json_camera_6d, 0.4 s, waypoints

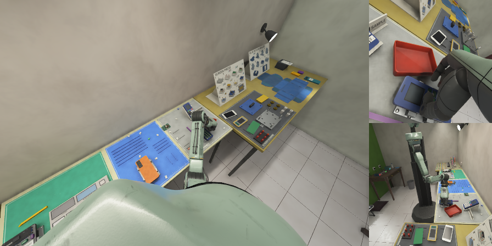R 164 53 934, -4 64 77, 84 -39 37, 19, tips 22 30 129, 23 83 131, 8 52 89, -13 48 80. Base. Head 40 52. Camera 805, 0 -62 -78
{"arm": {"position": [0.164, 0.053, 0.934], "rotation": [-0.536, -0.663, 0.523, 0.843, -0.387, 0.373], "gripper": 0.019, "thumb": [0.022, 0.030, 0.129], "index": [0.023, 0.083, 0.131], "middle": [0.008, 0.052, 0.089], "ring": [-0.013, 0.048, 0.080]}, "base": [0.000, 0.000, 0.000], "head": [0.701, 0.901]}

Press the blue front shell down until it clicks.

{"arm": {"position": [0.164, 0.065, 0.950], "rotation": [-0.536, -0.663, 0.523, 0.843, -0.387, 0.372], "gripper": 0.019, "thumb": [0.022, 0.030, 0.129], "index": [0.023, 0.083, 0.131], "middle": [0.008, 0.052, 0.089], "ring": [-0.013, 0.049, 0.079]}, "base": [0.000, 0.000, 0.000], "head": [0.700, 0.901]}
